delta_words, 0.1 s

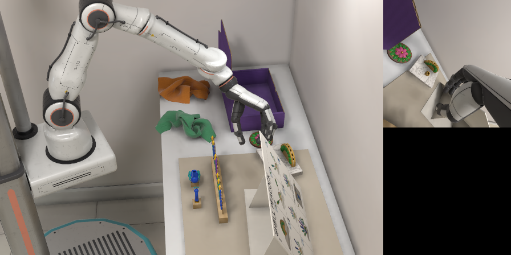R 161 1268 1448, -1 85 -52, 100 6 7, 40, tips 30 36 177, 30 93 178, 6 102 178, -17 103 172, -39 106 155. Base. Camera 1440, -2 64 77, 100 3 0

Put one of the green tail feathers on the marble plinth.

R left 43 up 11 near 15 tipnear 9 tipright 2 close 1t500500500i500500500m500500500r500500500l500500500 B500500500
